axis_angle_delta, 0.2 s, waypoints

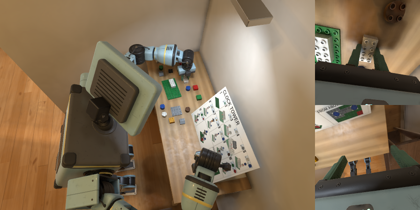R 500 -210 204, 0 0 -100, 0 -100 0, 110. L 582 447 19, 1 0 -100, 99 11 1, 31. Base. Camera 315 -363 1116, 4 49 -87, 99 -13 -3

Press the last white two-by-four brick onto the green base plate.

right rotation: -0.97 -0.22 -0.04 0.2
left position: 0.0 0.0 0.0; rotation: 0.07 -0.26 -0.96 0.4; gripper: 0.1
base: 0.0 0.0 0.0
